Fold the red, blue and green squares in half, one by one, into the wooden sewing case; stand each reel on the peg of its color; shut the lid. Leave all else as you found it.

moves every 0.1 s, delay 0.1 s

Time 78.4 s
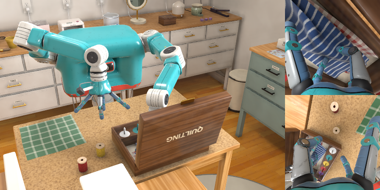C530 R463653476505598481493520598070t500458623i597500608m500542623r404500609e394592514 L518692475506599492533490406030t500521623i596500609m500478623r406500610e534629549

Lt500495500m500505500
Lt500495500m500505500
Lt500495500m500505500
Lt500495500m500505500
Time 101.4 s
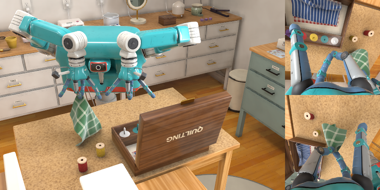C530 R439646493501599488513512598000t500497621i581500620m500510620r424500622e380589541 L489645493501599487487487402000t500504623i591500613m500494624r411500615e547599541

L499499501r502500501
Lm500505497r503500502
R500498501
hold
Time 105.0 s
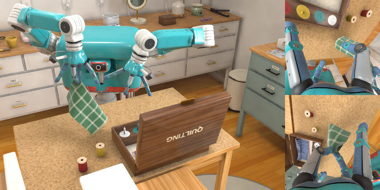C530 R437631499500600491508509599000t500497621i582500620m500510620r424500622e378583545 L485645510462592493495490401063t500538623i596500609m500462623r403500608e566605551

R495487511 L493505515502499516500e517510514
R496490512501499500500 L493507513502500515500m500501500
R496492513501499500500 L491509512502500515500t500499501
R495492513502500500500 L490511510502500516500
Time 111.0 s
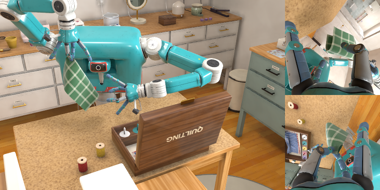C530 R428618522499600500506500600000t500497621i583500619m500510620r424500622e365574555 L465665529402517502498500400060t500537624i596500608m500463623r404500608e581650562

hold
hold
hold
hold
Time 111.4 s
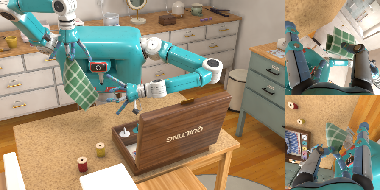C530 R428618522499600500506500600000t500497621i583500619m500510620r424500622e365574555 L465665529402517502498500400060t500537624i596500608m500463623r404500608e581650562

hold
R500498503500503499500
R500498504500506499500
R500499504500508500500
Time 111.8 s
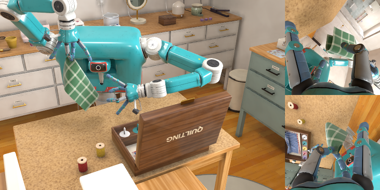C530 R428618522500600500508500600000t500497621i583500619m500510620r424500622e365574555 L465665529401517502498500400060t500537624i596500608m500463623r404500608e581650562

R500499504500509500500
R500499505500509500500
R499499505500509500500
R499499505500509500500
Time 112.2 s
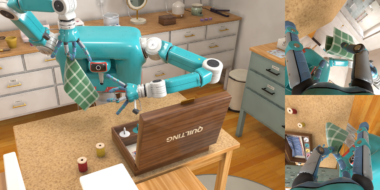C530 R428618523500600500521500598000t500497621i583500619m500510620r424500622e365573557 L465665529402517502498500400060t500537624i596500608m500463623r404500608e581650562

R500498504500509500500
R500498504500509500500
R500499505500509500500
R499499505500509500500
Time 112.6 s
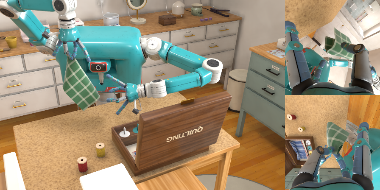C530 R428618525500600500534500594000t500497621i583500619m500510620r424500622e364572558 L465665529402517502498500400060t500537624i596500608m500463623r404500608e581650562

R499498504500509500500
R500498504500509500500
R500499505500509500500
R500499505500509500500e500495506
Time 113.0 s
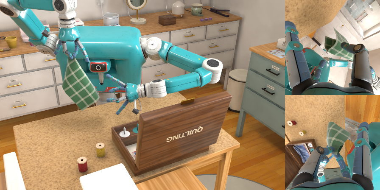C530 R428618527500600500546500589000t500497621i583500619m500510620r424500622e364571560 L465665529402517502498500400060t500537624i596500608m500463623r404500608e581650562

R499499504500509500500e501494506
R500499505500509500500
R500499504500508500500
R500498504500507500500
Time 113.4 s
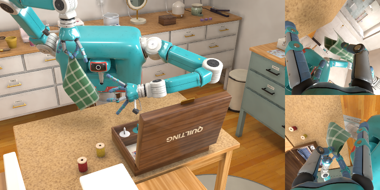C530 R427618528500600500558500581000t500497621i583500619m500510620r424500622e364569562 L465665529401517502498500400060t500537624i596500608m500463623r404500608e581650562

R500498504500507500500
hold
hold
hold
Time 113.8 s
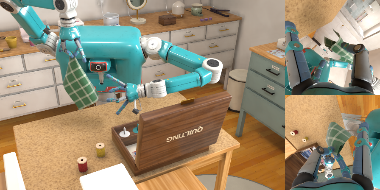C530 R427618529500600500565500576000t500497621i583500619m500510620r424500622e364568563 L465665529402517502498500400060t500537624i596500608m500463623r404500608e581650562

hold
hold
hold
hold
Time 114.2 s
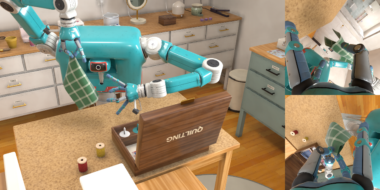C530 R427618529500600500565500576000t500497621i583500619m500510620r424500622e364568563 L465665529402517502498500400060t500537624i596500608m500463623r404500608e581650562

hold
hold
hold
hold
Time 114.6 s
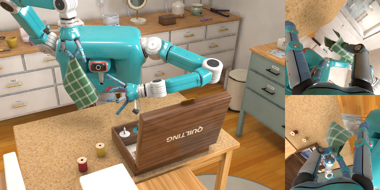C530 R427618529500600500565500576000t500497621i583500619m500510620r424500622e364568563 L465665529402517502498500400060t500537624i596500608m500463623r404500608e581650562

hold
hold
L493497498500503501500t500506500m500494500
L485495496500506501500
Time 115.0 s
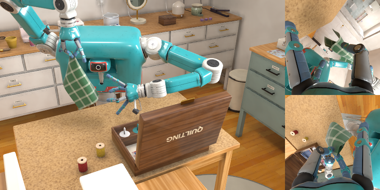C530 R427618529500600500565500576000t500497621i583500619m500510620r424500622e364568563 L465665529402517502498500400060t500537624i596500608m500463623r404500608e581650562

L481493494500507501500
L481493495500507502500
L481495497500506502500
L481497499500504501500
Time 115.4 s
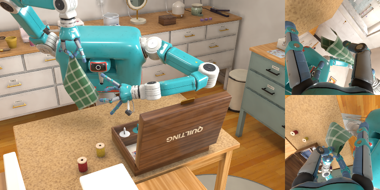C530 R427618529500600500565500576000t500497621i583500619m500510620r424500622e364568563 L458663527402515511489500401071t500542624i596500608m500458623r404500608e575653554

L482499500500502500500
L484500502500501500500
L485500503
L487501504
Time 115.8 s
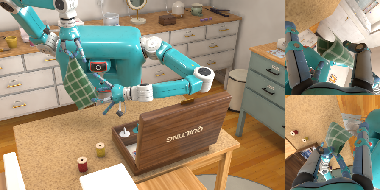C530 R427618529500600500565500576000t500497621i583500619m500510620r424500622e364568563 L450662526402514515484500401072t500543624i596500608m500457623r404500608e568654548

L492500503
hold
R500499501
hold
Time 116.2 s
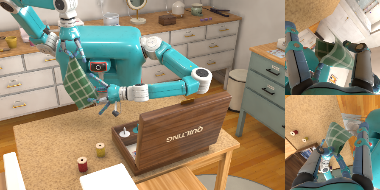C530 R427618529500600500565500576000t500497621i583500619m500510620r424500622e364568563 L447663527402514515484500401072t500543624i596500608m500457623r404500608e566655546

hold
hold
L500499500
hold
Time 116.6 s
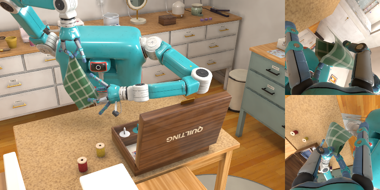C530 R427618529500600500565500576000t500497621i583500619m500510620r424500622e364568563 L447663527402514515484500401072t500543624i596500608m500457623r404500608e566654546

L500499500
hold
hold
hold
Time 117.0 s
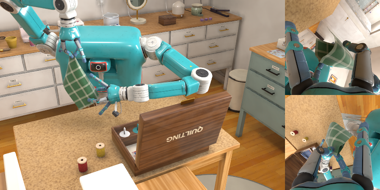C530 R427618529500600500565500576000t500497621i583500619m500510620r424500622e364568563 L447663527402514515485500401072t500543624i596500608m500457623r404500608e566655546

L499498501500496500500t500495500m500505500
L499498502500493500500
L500498502500495500500t500495500m500505500
L500498501500498500500t500494500m500505500
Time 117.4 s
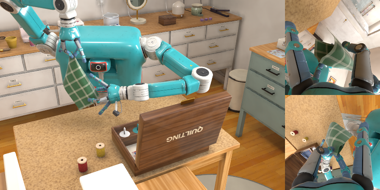C530 R427618529500600500565500576000t500497621i583500619m500510620r424500622e364568563 L446663527402514510490500401065t500539624i596500608m500460623r404500608e567653546

Lt500494500m500505500
Lt500494500m500505500
Lt500494500m500505500
Lt500494500m500505500
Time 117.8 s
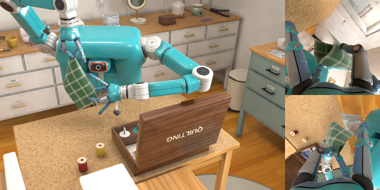C530 R427618529500600500565500576000t500497621i583500619m500510620r424500622e364568563 L446663527401514509491500400053t500532624i596500608m500466623r404500608e567653546

Lt500494500m500505500
Lt500494500m500505500
Lt500494500m500505500
Lt500494500m500505500
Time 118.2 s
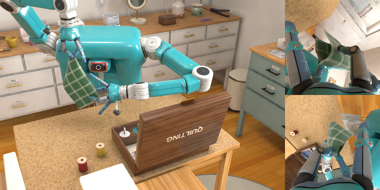C530 R427618529500600500565500576000t500497621i583500619m500510620r424500622e364568563 L446663527401514509491500400040t500525624i596500608m500471623r404500608e567653546

Lt500494500m500505500
Lt500494500m500506500
Lt500494500m500506500
Lt500494500m500506500
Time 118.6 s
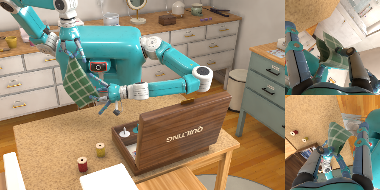C530 R427618529500600500565500576000t500497621i583500619m500510620r424500622e364568563 L446663527401514509491500400027t500518624i596500608m500477623r404500608e567653546

Lt500494500m500506500
Lt500494500m500506500
Lt500494499m500506499
Lt500494499m500506499
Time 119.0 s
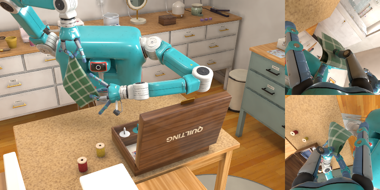C530 R427618529500600500565500576000t500497621i583500619m500510620r424500622e364568563 L446663527401514509491500400013t500510624i596500608m500484624r404500608e567653546

Lt500494500m500506500
Lt500495500
Lt500495500m500505500
Lt500495499m500506499
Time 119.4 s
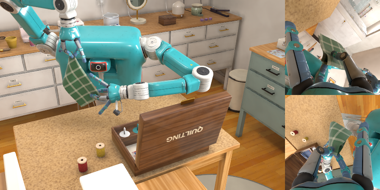C530 R427618529500600500565500576000t500497621i583500619m500510620r424500622e364568563 L446663527401514509491500400001t500503624i596500608m500490624r404500608e567653546

Lm500507499
Lm500509500
Lt500493497i499500501m500509496
Lt500487493i496500503m500517490r502500502
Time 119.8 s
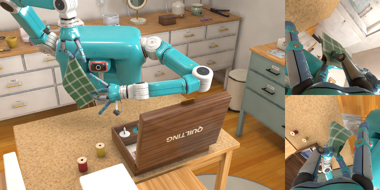C530 R427618529500600500565500576000t500497621i583500619m500510620r424500622e364568563 L446663527401514509491500400000t500503625i596500608m500490626r404500608e567653546

Lt500483489i495500504m500523484r505500505
Lt500483489i495500504m500525483r507500505
Li495500504m500525484r506500505
Li495500504r505500504
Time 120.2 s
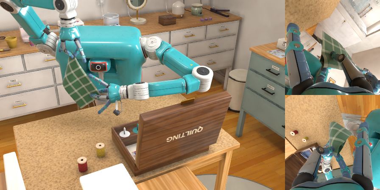C530 R427618529500600500565500576000t500497621i583500619m500510620r424500622e364568563 L446663527401514509491500400000t500501624i592500612m500491626r408500612e567653546

Li494500504r506500504
Li494500504
Li494500504
Li494500503r505500503
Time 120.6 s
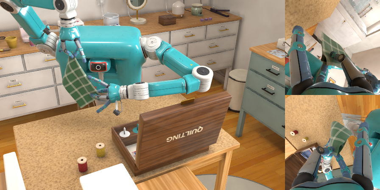C530 R427618529500600500565500576000t500497621i583500619m500510620r424500622e364568563 L446663527401514509491500400000t500501624i586500617m500491626r415500617e567653546

Li495500503r506500503
Li496500502
Li496500502
Li497500501r504500502
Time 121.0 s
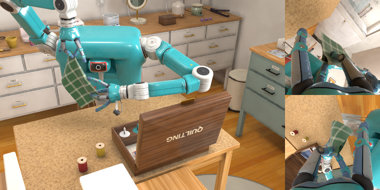C530 R427618529500600500565500576000t500497621i583500619m500510620r424500622e364568563 L446663527401514509491500400000t500501624i579500620m500491626r421500620e567653546

hold
Li498500501
hold
L501498501500500499500
R498500500499499500500 L503496499499500496500
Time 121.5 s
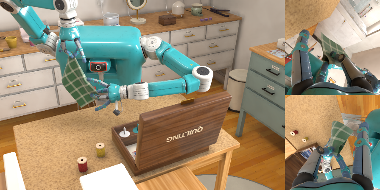C530 R427618529500600500565500576000t500497621i583500619m500510620r424500622e364568563 L446663527401514509491500400000t500501624i576500622m500491626r424500622e567653546

R496501498499497500500 L505494498498500492500
R495502497499495500500 L506494497498500489500
R494503496499495501500 L508493496498500488500
R494503496499495501500 L509492496497499488500
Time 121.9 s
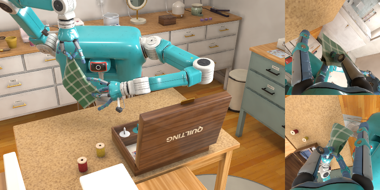C530 R426619528500600499561501579000t500497621i583500619m500510620r424500622e363569563 L449661525404526508491499400000t500501624i575500622m500491626r425500622e568642545

R494502496499495500500 L508492496497499488500
R495502496499495500500 L507492497498500488500
R495503496499495500500 L507492496498500487500
R496504497499495500500 L508491496497499487500
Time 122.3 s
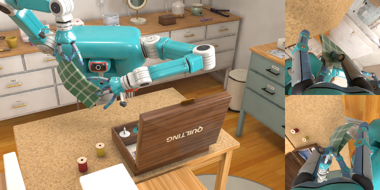C530 R423621526499600498555502583000t500497621i583500619m500510620r424500622e361570562 L452659524410543506492498400000t500501624i575500622m500491626r425500622e568626546

R495503497498495500500 L507490496497499487500
R495503496498495500500 L507491497497500487500
R496504496499495500500 L506491497498500488500
R496505496499495501500 L506491497498500488500
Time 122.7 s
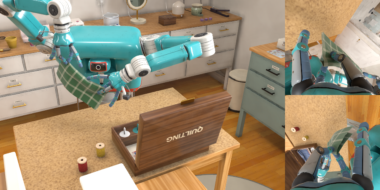C530 R421623524500600496549504587000t500497621i583500619m500510620r424500622e359571561 L456656522420560503492495400000t500501624i575500622m500491626r425500622e565612547

R496504496499495501500 L506490497497500487500
R496504497499495500500 L506490497497500487500e488476503
R497505497499495500500 L505490497498500488500e488477503
R497505496499495500500 L504490496498499488500e488480502
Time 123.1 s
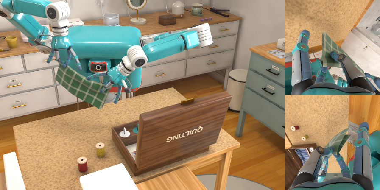C530 R420626522499600495542505591000t500497621i583500619m500510620r424500622e357573560 L459653520432574501491493401000t500501624i575500622m500490626r425500622e561603548

R498505496499495500500 L505490496497499487500
R497505496498495500500 L504490497497500487500
R497506496498495501500 L503490497497500488500
R498506496499495501500 L503490497498500488500
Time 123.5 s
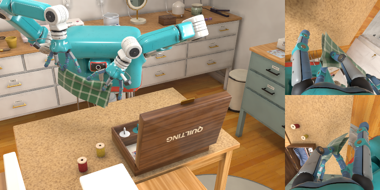C530 R418629520500600493535507593000t500497621i583500619m500510620r424500622e356574558 L461649518447585498491491401000t500501624i575500622m500490626r425500622e555595549

R499506496499495500500 L504489497498499487500
R499506496499495500500 L503489497497499487500
R498506497499496500500 L502490497497500488500
R499506496499495500500 L502490497498500488500
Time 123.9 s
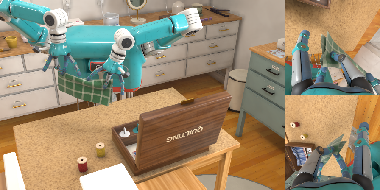C530 R418632517500600491528508596000t500497621i583500619m500510620r424500622e355576557 L463645516464593494490490401000t500501624i575500622m500490626r425500622e549588549

R500506496499495500500 L502490497498500487500
R500506496499495501500 L501490497497499487500
R500506496498495501500 L502490497497499488500
R501507495498495500500 L503490496497500488500
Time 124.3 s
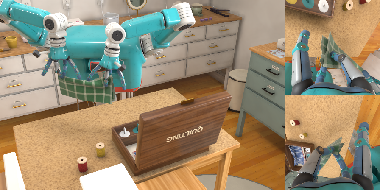C530 R418635515500599490520510597000t500497621i583500619m500510620r424500622e355577555 L464642515482598491489489401000t500501624i575500622m500490626r425500622e540583549

R504507493499495500500 L504492494497500488500
R511509487499496500500 L512495487498500489500
R520510480499497500500 L521499480499500491500
R527510476 L527504475499500495500
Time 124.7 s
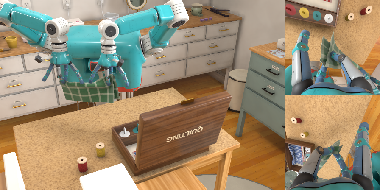C530 R421639511500599488514512598000t500497621i583500619m500510620r424500622e357579552 L468639510498599488487488402000t500501624i575500622m500490626r425500622e534580549

R529508474 L529507474e513508498
R530507475 L530508475
R529507476500500500500 L529507475
R525507479 L525506478
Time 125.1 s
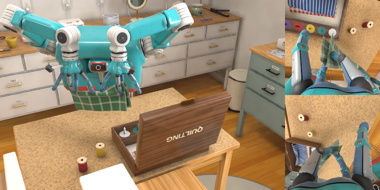C530 R434643499500599488513512598000t500497621i583500619m500510620r424500622e371584545 L481643499501599487486488402000t500501624i575500622m500490626r425500622e538583548

R519505484 L520504483
R510501492 L510501492
R503499499
R500499501
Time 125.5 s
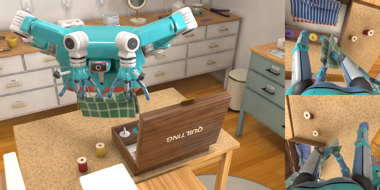C530 R440645493500599488513512598000t500497621i583500619m500510620r424500622e381589541 L488645493500599487486488402000t500501624i575500622m500490626r425500622e542587547

L500499501
hold
hold
hold
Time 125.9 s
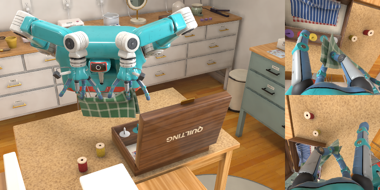C530 R440646493500599488513512598000t500497621i583500619m500510620r424500622e381589541 L488645493501599487486488402000t500501624i575500622m500490626r425500622e542587546

B500500502
B501500510
B503500525
L501498502 B505501542
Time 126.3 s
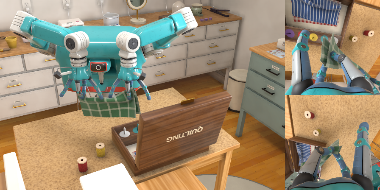C530 R442646493500599488511512599000t500497621i583500619m500510620r424500622e382589540 L489645493501599487488488401000t500501624i575500622m500490626r425500622e543587547

R502498501 B506502554
B507504561
L501500500500499500500 B509506565
B509509564
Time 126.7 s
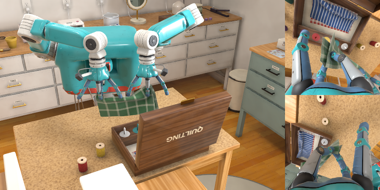C530 R463645491503599488494512599000t500497621i583500619m500510620r424500622e393589528 L509644500503599488506487401000t500500624i575500622m500490626r425500622e551587561

B508511556
B507514546
B505516537
B503519524
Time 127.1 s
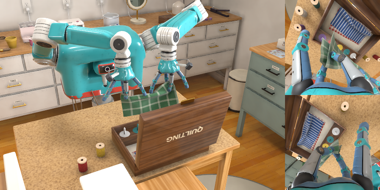C530 R485645492504599489475512596000t500497621i583500619m500510620r424500622e411589514 L529645509505599488525487404000t500500624i575500622m500490626r425500622e559587579

B503520521
L501499499
R500500498 L500500498
R499500498
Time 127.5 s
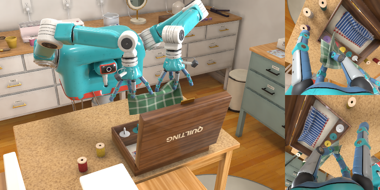C530 R490645493505599489470512595000t500497621i583500619m500510620r424500622e416589511 L533644513506599488530487406000t500500624i575500622m500490626r425500622e560587584

hold
hold
hold
L501500497
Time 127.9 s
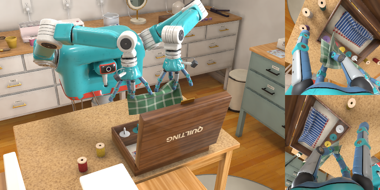C530 R489645492505599489471512595000t500497621i583500619m500510620r424500622e417590510 L533644512506599488529487405000t500500624i575500622m500490626r425500622e560587583

hold
hold
L501498501500501500500
R500499500 L500499500500500500500 B501500500
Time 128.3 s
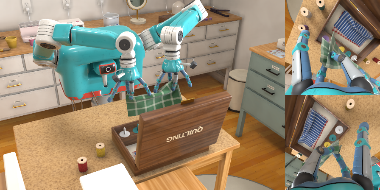C530 R488646492505599489471512595000t500497621i583500619m500510620r424500622e415590511 L532645511506599489529487405000t500500624i575500622m500490626r425500622e559587582

hold
hold
R503500499 L502500500
L502499501
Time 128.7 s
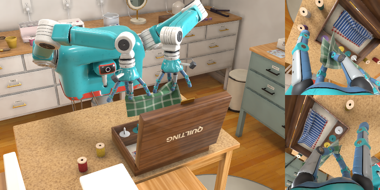C530 R488646492505599489472512595000t500497621i583500619m500510620r424500622e415590511 L531645511506599489529487405000t500500624i575500622m500490626r425500622e559587581

hold
hold
L502500500
R501499500
